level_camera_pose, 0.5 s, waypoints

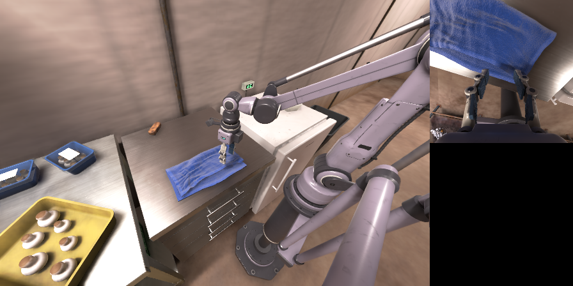R 51 441 394, 0 100 0, 59 1 81, 52. Camera 521, 0 69 73, 100 0 0
R513610349500600500559501581052

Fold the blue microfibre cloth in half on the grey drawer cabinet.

R528615355500600500528500596053
